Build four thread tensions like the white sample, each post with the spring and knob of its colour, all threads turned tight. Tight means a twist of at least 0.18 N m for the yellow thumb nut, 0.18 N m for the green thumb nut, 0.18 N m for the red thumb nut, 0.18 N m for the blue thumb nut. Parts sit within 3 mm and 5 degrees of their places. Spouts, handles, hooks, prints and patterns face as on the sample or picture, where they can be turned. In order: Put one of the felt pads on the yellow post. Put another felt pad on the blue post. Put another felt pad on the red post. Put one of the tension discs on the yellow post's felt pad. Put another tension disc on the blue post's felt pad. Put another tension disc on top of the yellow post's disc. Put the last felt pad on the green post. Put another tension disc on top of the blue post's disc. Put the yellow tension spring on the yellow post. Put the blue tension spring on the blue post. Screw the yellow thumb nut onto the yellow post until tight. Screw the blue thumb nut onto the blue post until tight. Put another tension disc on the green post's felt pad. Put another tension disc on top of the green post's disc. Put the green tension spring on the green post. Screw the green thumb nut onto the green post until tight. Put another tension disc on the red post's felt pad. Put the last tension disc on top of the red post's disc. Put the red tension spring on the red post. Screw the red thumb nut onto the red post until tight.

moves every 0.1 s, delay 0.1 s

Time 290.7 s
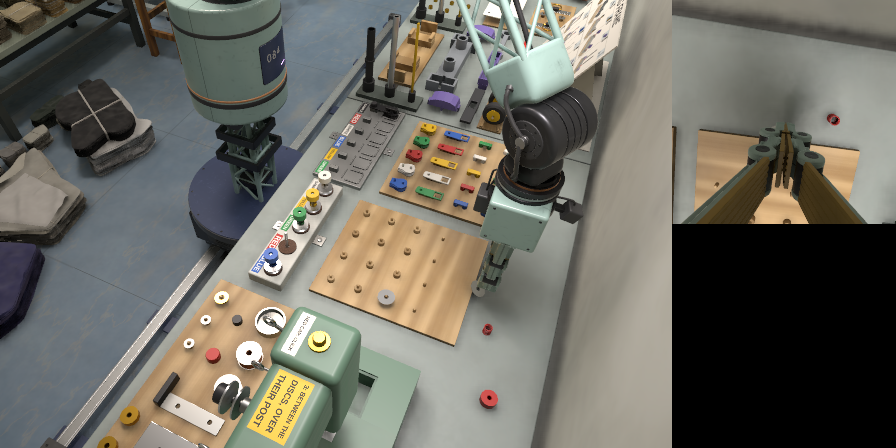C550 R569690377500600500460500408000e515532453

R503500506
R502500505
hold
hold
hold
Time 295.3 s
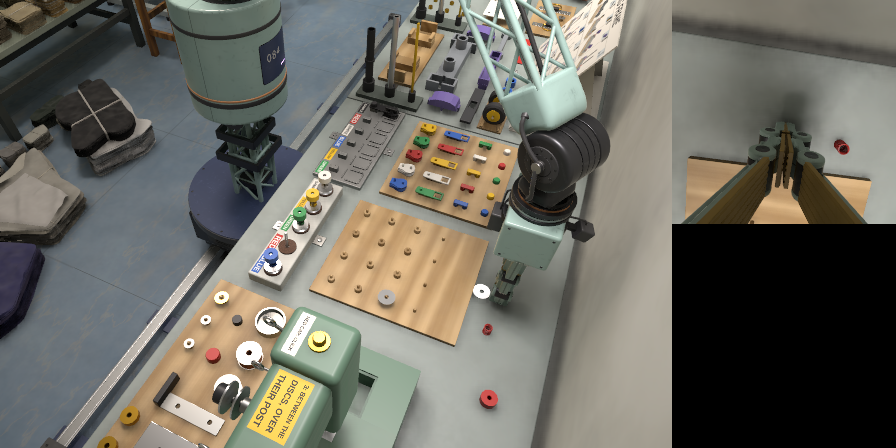C550 R575699376500600500460500408000e520542450

hold
hold
R500502497
R501501495
R499501496
R496501500
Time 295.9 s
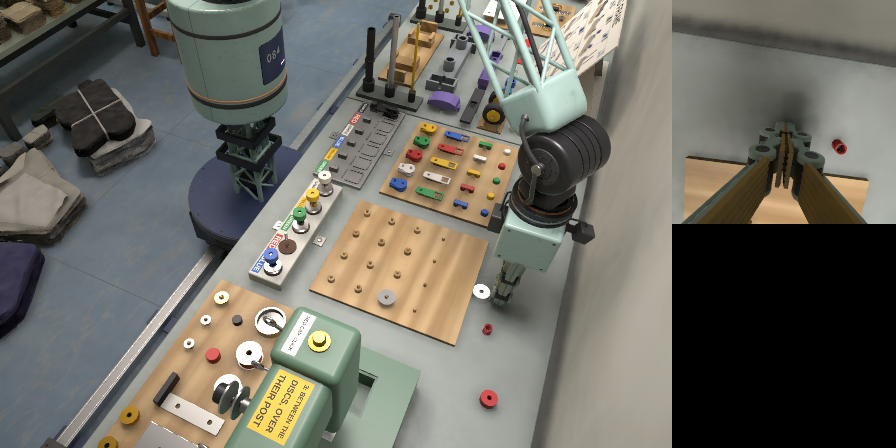C550 R575699375500600500460500408000e520542450

R494497502
R494493502
R493490503
R492491504
R490494505
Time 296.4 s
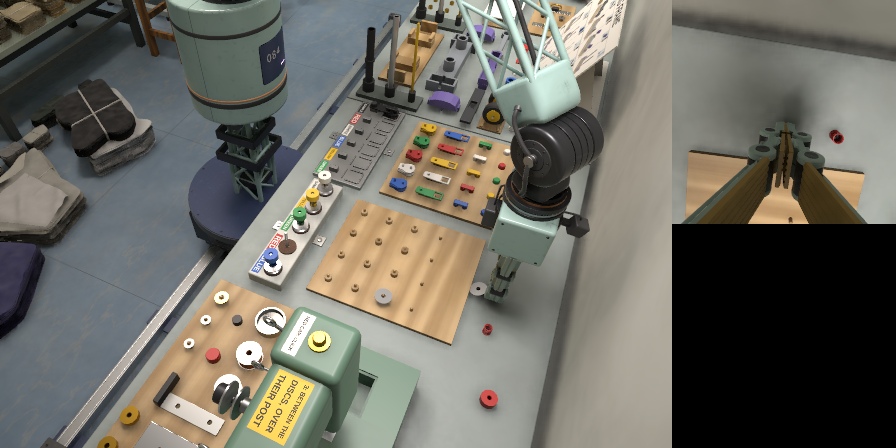C550 R572696376501600499460500408000e518537451

R489494504
R489494504
R492495504
R496497503
R499499501
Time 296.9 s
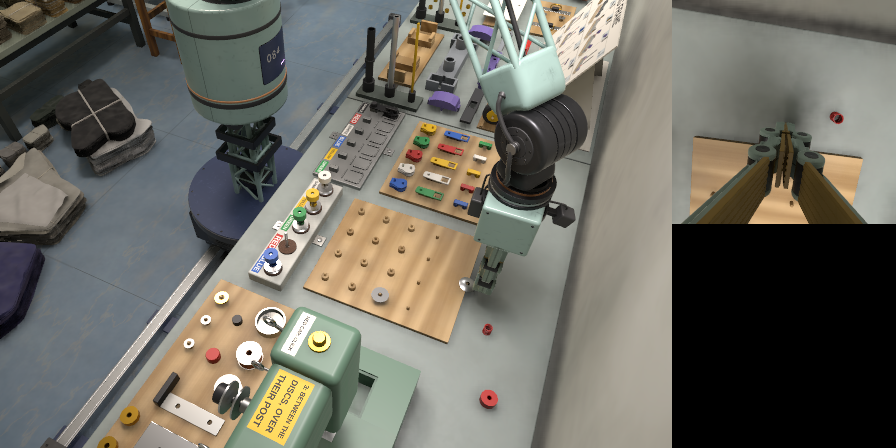C550 R567693378501600499460500408000e515532452

hold
hold
R497499501
R494499503
R492499503
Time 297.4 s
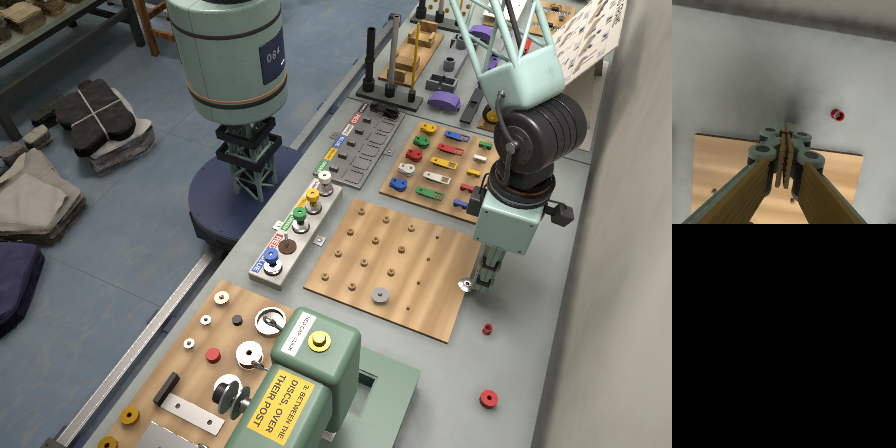C550 R566693378500600500460500408000e515532452

R493500503
R493500504
R494499503
R495496502
R497494501
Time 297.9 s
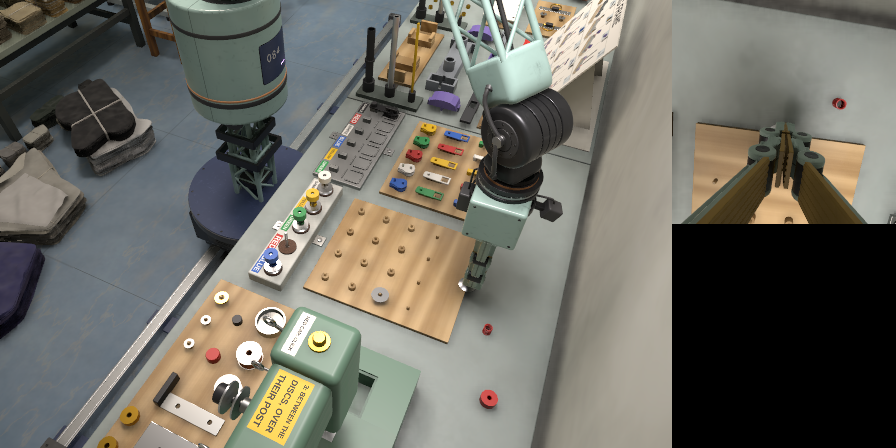C550 R563693380501600499460500408000e513529453

hold
R500498500
hold
hold
R502498499500500500540
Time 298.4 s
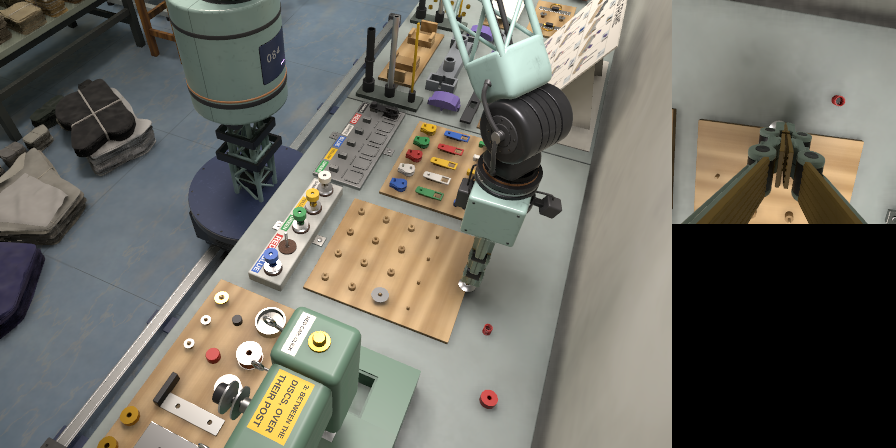C550 R562691380500600500460500408000e512528453

R504497498500500500540
R504497498500500500540
R502499499500500500536
R500500500
hold
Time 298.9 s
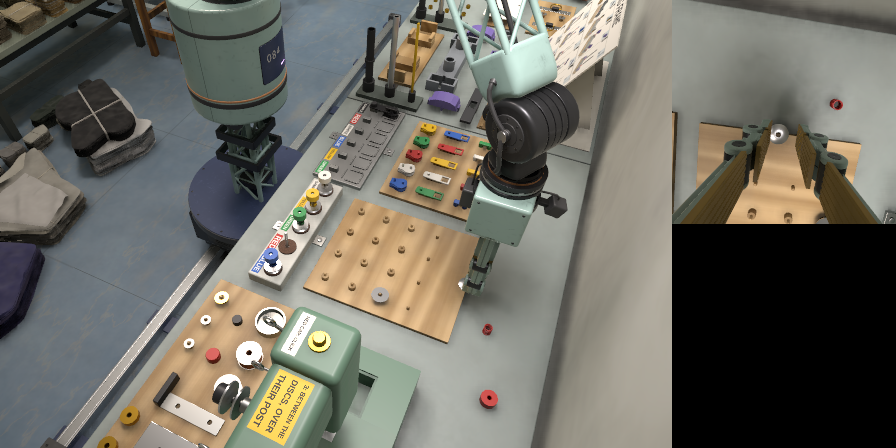C550 R563690379500600500460500408042e513528453

hold
hold
R482500512500500500460
R468501522500500500460
R474500517500500499460
R491503505
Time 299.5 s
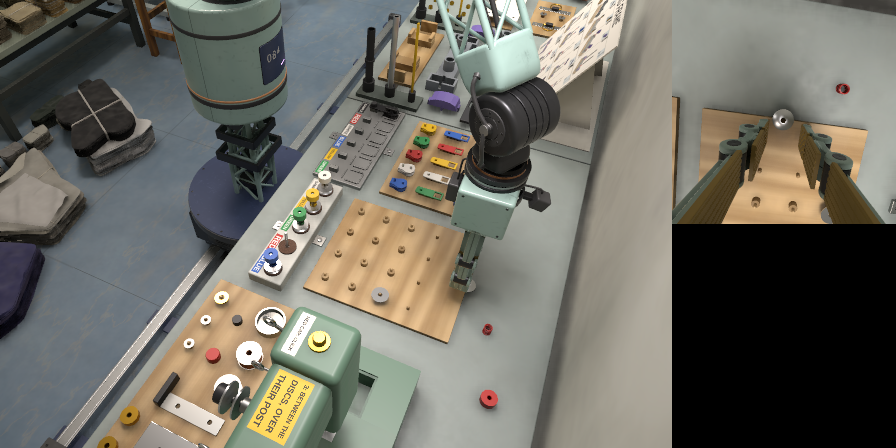C550 R556690384501600499460499408042e510523455

R499510500502500502500
R501514499
R501515500500500501460
R501511500
R501508500
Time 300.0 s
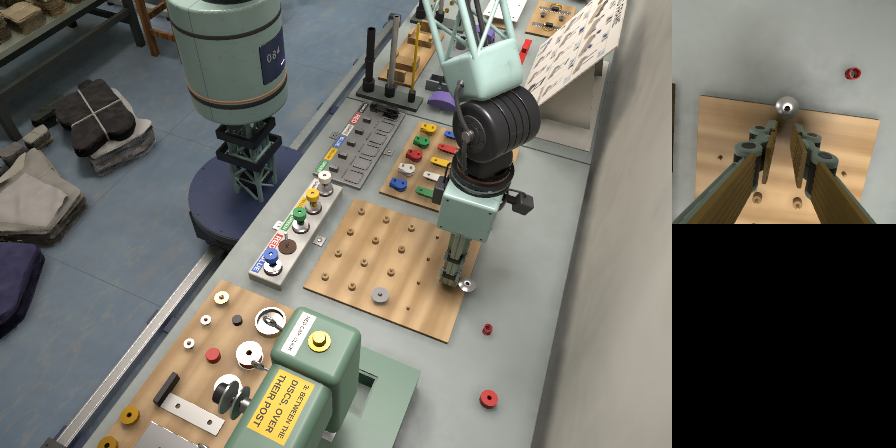C550 R554695385500600500460500408012e509525453

R500506500
R501502500
R504502499
R506501498
R507501497
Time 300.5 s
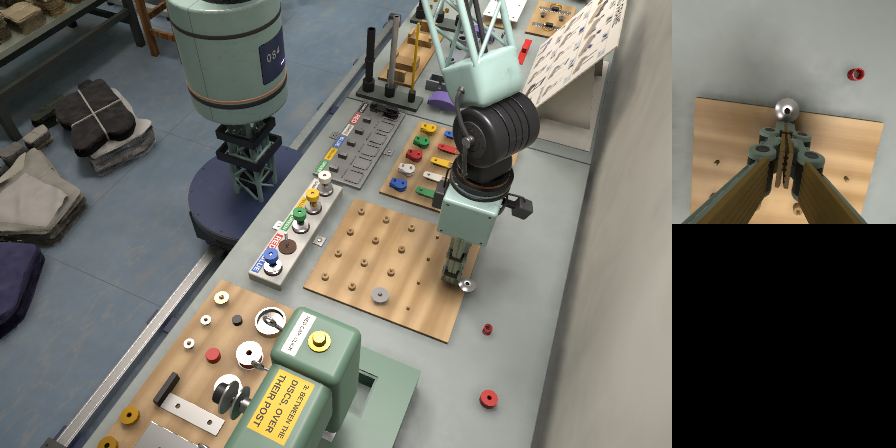C550 R555697385500600500460500408000e510527452

R506501497
hold
hold
R500500500500500500500
hold
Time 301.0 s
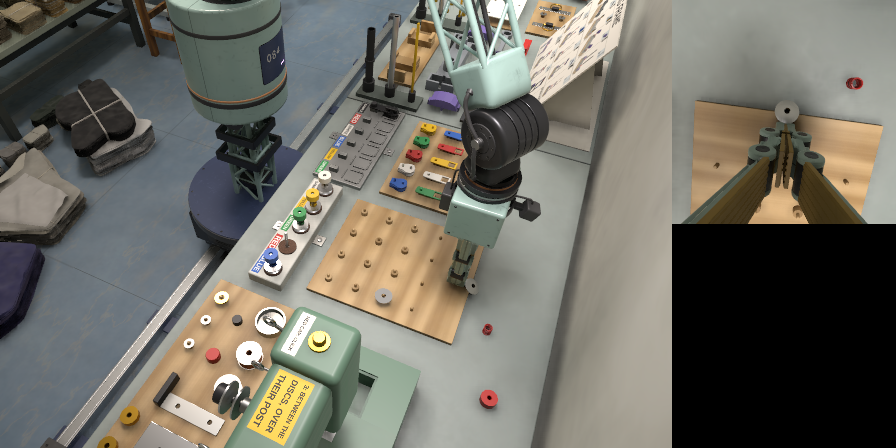C550 R557697384500600500460500408000e511528452

hold
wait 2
R499500500
hold
R501500499
R503500498
